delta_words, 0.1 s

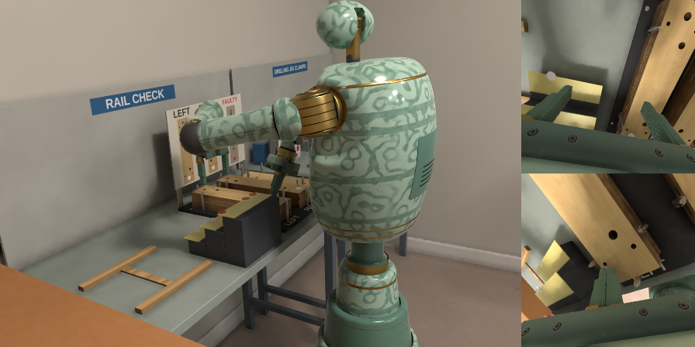R 12 515 1465, -38 90 -22, 78 44 45, 0. L -180 441 1455, 0 100 0, 55 0 84, 110. Base. Camera 623, -2 29 96, 100 6 0

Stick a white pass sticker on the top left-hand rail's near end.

R right 0 open 12 L right 0 tipaway 0 B500500500
